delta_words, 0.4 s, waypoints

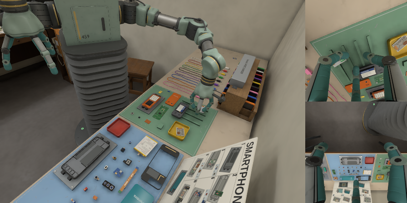R -352 270 485, 0 100 0, 89 0 45, 142, tips 0 -82 147, 71 41 147, -71 41 147. L 258 536 584, -3 100 -8, -40 -8 -91, 40, tips 0 28 146, 24 -14 146, -24 -14 146. Base. Camera 584, 4 65 76, 100 -6 0

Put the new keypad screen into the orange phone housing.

R right 0 tipaway 0 L right 30 down 4 away 34 tipnear 1 cw 6 close 1t500500500i500500500m500500500 B500500500
